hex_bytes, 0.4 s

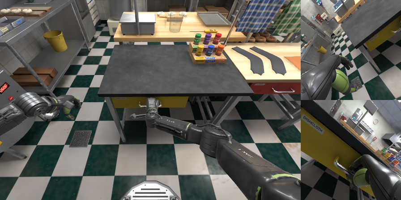R -3 677 514, 1 89 45, 0 -45 89, 0, tips 16 40 124, 24 47 123, 5 43 120, -10 43 56, -22 42 51. L -374 524 363, 0 100 1, 0 1 -100, 51, tips 15 -14 124, 23 -80 125, 6 -80 125, -10 -40 66, -22 -39 60. Base. Head 0 50. Camera 1410, 0 77 64, 100 0 0

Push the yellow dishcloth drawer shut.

83875682F8158127EBFFF8008008008008008008047FF80C8008008008008008008017F3807800800800775800800800800800800800800800800800800800800800800800800800800
